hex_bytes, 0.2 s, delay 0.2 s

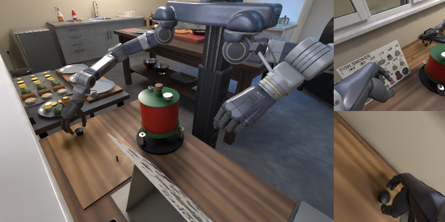R -433 535 647, 0 100 0, -62 1 -79, 49, tips 15 15 124, 24 79 126, 6 79 125, -10 40 66, -21 39 59. L 156 300 383, -19 93 32, 86 0 51, 10, tips 15 -29 125, 16 -65 126, 6 -43 74, -10 -40 66, -22 -39 60. Base. Camera 582, 0 56 83, 100 0 0

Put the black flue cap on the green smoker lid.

7FA7FF84F8008008009E08018358008007BC8008007C58008038018117FC80080D800800800800800800E35800800800800800800800800800800800800800800800800800800
